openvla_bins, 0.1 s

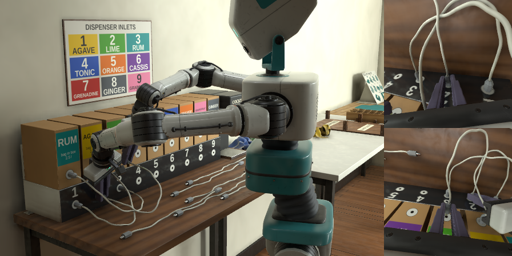R -227 110 1641, -33 84 43, -59 17 -79, 16. L -303 226 1598, -14 73 67, -56 50 -66, 16. Base. Camera 1451, -1 -98 -21

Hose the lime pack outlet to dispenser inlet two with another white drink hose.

126 128 129 125 129 124 0 128 128 128 128 128 128 0 128 128 128
